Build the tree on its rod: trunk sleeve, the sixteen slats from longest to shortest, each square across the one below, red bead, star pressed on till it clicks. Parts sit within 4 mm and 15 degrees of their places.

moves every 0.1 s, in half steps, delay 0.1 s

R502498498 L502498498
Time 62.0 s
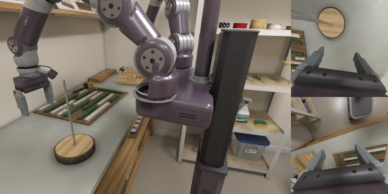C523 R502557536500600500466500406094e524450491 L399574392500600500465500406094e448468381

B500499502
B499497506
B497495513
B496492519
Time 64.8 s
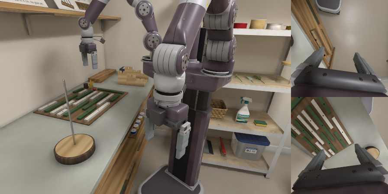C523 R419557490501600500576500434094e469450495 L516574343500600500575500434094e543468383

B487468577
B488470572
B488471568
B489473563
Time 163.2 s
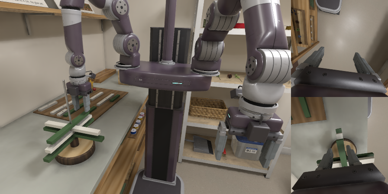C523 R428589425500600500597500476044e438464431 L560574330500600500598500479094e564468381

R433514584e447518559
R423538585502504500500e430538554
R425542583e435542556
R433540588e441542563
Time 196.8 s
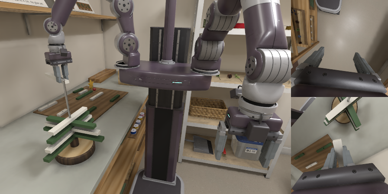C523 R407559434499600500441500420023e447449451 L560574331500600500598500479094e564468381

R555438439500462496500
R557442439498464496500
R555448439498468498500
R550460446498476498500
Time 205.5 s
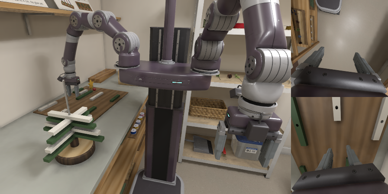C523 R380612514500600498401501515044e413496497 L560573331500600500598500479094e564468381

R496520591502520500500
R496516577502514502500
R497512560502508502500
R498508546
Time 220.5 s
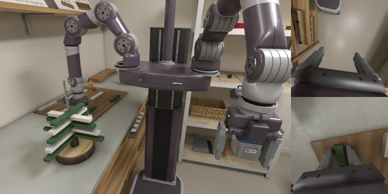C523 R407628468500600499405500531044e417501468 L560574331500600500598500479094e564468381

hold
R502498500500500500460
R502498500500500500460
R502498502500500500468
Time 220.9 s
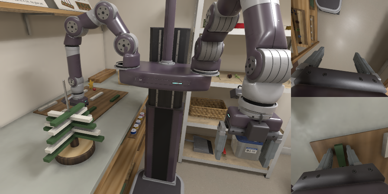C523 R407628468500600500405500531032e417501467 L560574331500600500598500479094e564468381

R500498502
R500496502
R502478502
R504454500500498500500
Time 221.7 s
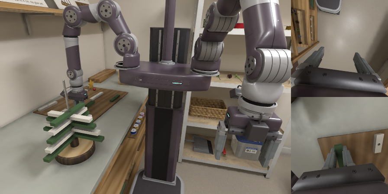C523 R408615466499600500403499523023e419488465 L560574331500600500598500479094e564468381

R521434460500460498500e523438468 Le500500502
R519436460500460498500
R519436462500460498500
R519434460500458498500
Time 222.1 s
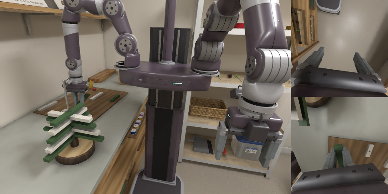C523 R411601458499600500400499496023e424474459 L560574330500600500598500479094e564468381

R519434460500460498500
R521434460498460498500
R521434460498460498500
R519434460498460500500
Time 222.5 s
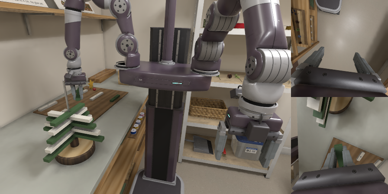C523 R415587449500600500405500468023e435463454 L560574330500600500598500479094e564468381

R519436460500460498500
R519434460500458498500
R519434460500458498500
R519436460498460498500
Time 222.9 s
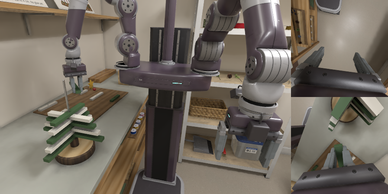C523 R419574441500600500419500442023e448454451 L560574331500600500598500479094e564468381

R521436460498460498500
R521434460500460498500e545470504 Le500502500
R522434456500460498500e540470503
R522436452500460498500e534474503 Le500500498
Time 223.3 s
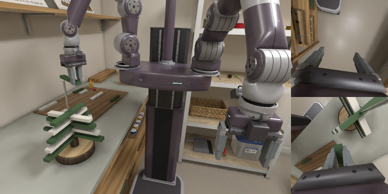C523 R423560433500600500438500421023e460447452 L560574331500600500598500479094e564468381

R524438450498462498500e530478503 Le500502500
R524442448498464498500
R526450448500468498500
R526460448500474498500
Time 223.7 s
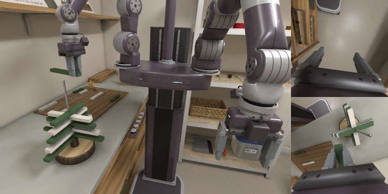C523 R427548422500600500462500408023e467442453 L560574331500600500598500479094e564468381

R522474454498482498500
R519484462498490498500
R512492473
R507496485500498500500
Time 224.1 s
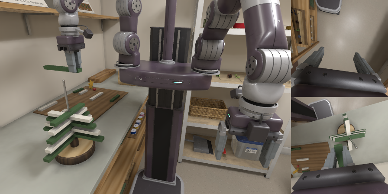C523 R432542413501600500475501403023e469442453 L560574330500600500598500479094e564468381

R504498496
R502498500
R500498502498500500500
R500498502
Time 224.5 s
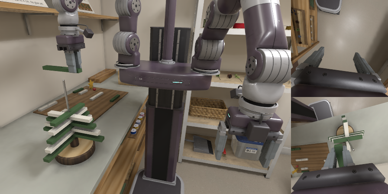C523 R432542411501600501475501403023e468442452 L560574331500600500598500479094e564468381

hold
hold
R507500489
R514502475
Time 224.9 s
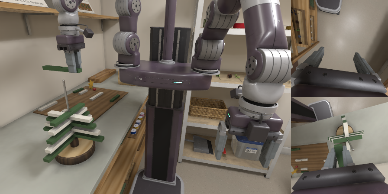C523 R432542411501600500475500403023e469442452 L560574331500600500598500479094e564468381

R521504458
R526506450
R524508452
R521508460
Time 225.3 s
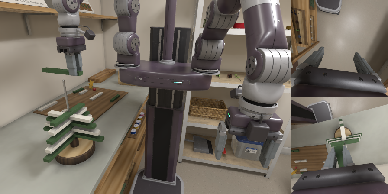C523 R436543403500600501476501403023e467443447 L560574331500600500598500479094e564468381

R512508477
R507508491
R502504500
R500502502
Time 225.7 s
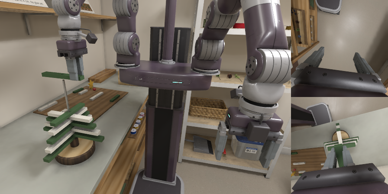C523 R439545397500600500475500403023e466444443 L560574330500600500598500479094e564468381

hold
hold
R500504502
R500510502
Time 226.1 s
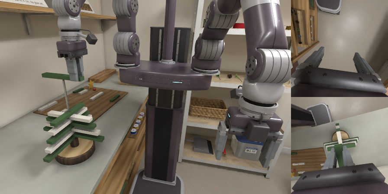C523 R439545396501600500475500403023e466444443 L560574331500600500598500479094e564468381

R500512502
R500512502
hold
hold
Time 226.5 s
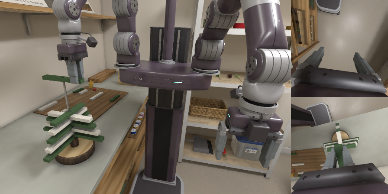C523 R439548396501600500475500403023e465445442 L560574331500600500598500479094e564468381

hold
R502516502
R502536502
R500562502e475518460
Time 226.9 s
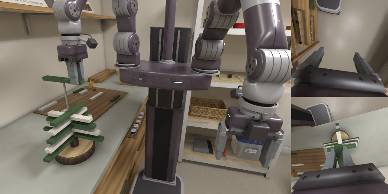C523 R439549396500600500475500403023e465445441 L560574331500600500598500479094e564468381

R500580502e468526449
R500588502e465536443
R500588502e467544445
R500578502e470544450
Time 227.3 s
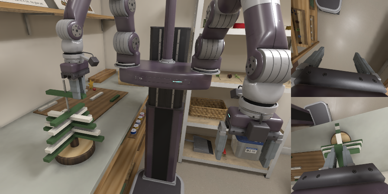C523 R439565397501600501475501403023e459450431 L560574330500600500598500479094e564468381

R500564502e475538460
R502544504e482528471
R502522502500500500521e490514483
R502508502
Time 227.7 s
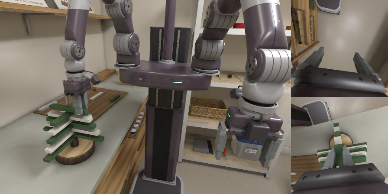C523 R439579397501600500476500403023e454458422 L560574330500600500598500479094e564468381

hold
R500498504
R502494504
R508480501
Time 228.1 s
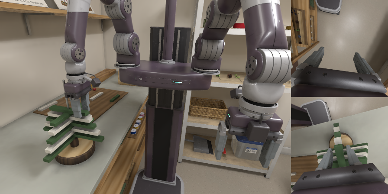C523 R439580397501600500476500403044e453459421 L560574331500600500598500479094e564468381

R518462502
R533452529500510500500
R539452559500522500500
R511472581500530500500
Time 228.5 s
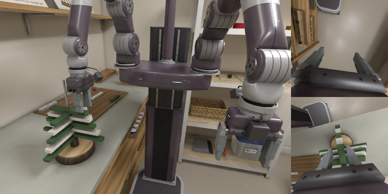C523 R443574398501600500473500404044e457454426 L560574330500600500598500479094e564468381

R472496591500536500500
R437516588500536500500
R423524581502534500500
R414530576502534500500
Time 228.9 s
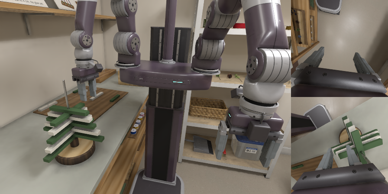C523 R439572415500600499452499413044e456450437 L560574331500600500598500479094e564468381

R414530572502532502500
R414530574502532502500
R414530576502532502500
R418532577502532502500
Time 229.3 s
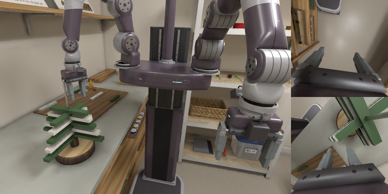C523 R422578429502600499433500426044e442455442 L560574330500600500598500479094e564468381

R423532581502532502500
R431532588502532502500
R442532595502534502500
R457530604502534504500
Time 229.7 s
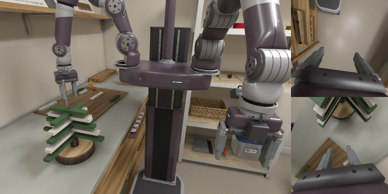C523 R406585445502600499417501444044e429462451 L560574331500600500598500479094e564468381

R469530609502534504500
R483528612502534502500
R496526613502532500500
R504526616502532502500
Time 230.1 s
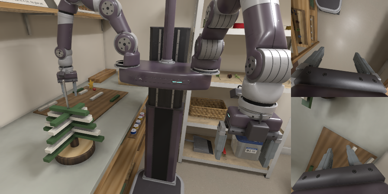C523 R398591466501600498406500465044e422468466 L560574331500600500598500479094e564468381

R510524614504530502500
R514524615504532500500
R514524615502532500500
R512524617502530502500
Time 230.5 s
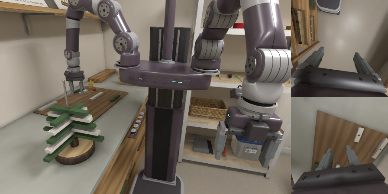C523 R399596489501600499401501487044e421473482 L560574331500600500598500479094e564468381

R512524615502530502500
R514526613502530500500
R513530609502530500500
R513536603502528500500
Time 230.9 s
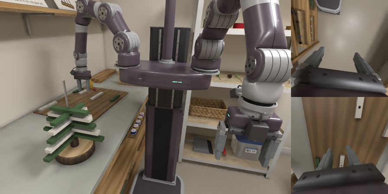C523 R401602512500600498400500508044e423480498 L560573331500600500598500479094e564468381

R512538593502526500500
R510542575504522500500
R507544558504516500500
R505542536502510500500
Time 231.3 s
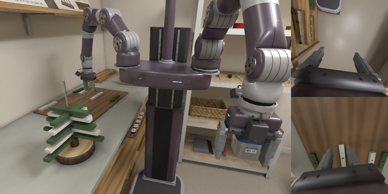C523 R403610530500600498404501526044e426490510 L560573331500600500598500479094e564468381

R504536522
R503526510502502502500
R502516504
hold
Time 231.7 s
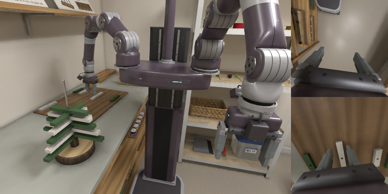C523 R403617535500600499405501531044e425498514 L560573331500600500598500479094e564468381

hold
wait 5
R504498498
hold
hold
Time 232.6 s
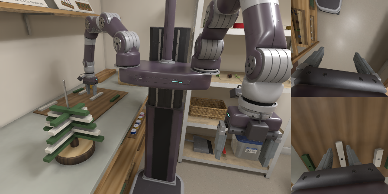C523 R403618535500600499405500531044e425498514 L560573331500600499598500479094e564468381

hold
R502514500
R502528500
R502540500
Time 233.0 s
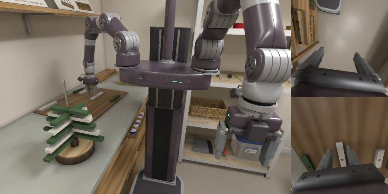C523 R403620535500600499405500531044e425499514 L560573331500600500598500479094e564468381

R502540500
R502530498
R502516500
R502506500
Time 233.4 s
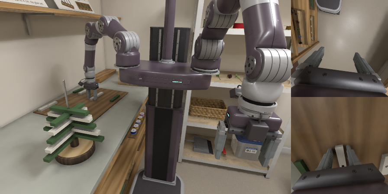C523 R403628535500600499405500531044e424507515 L560573331500600499598500479094e564468381

hold
hold
R502498500500500500460
R502498500500500500460
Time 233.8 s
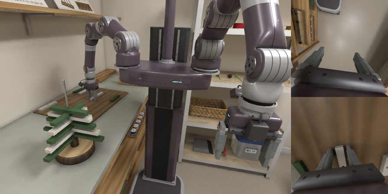C523 R403628535500600499405500531043e424508515 L560573331500600499598500479094e564468381

R502498500500500500471
hold
R502494500
R502476500
R502454496
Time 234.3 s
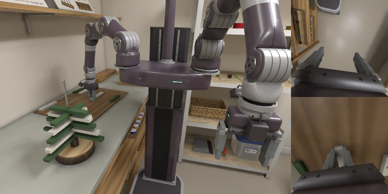C523 R403628535500600499405500531023e424507515 L560573331500600499598500479094e564468381

R504432476
R508418449
R511420423
R514432408498498498500
